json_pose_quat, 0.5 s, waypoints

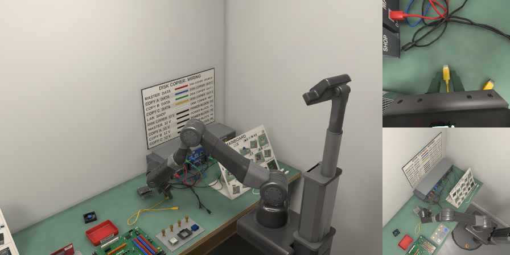R 606 201 16, 3 -35 -94, -100 -5 -1, 26. Base. Camera -664 1061 1189, 69 -57 -44, -65 -76 -4
{"arm": {"position": [0.606, 0.201, 0.016], "rotation": [0.121, 0.714, -0.677, 0.133], "gripper": 0.026}, "base": [0.000, 0.000, 0.000]}

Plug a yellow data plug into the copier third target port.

{"arm": {"position": [0.606, 0.200, 0.015], "gripper": 0.000}}
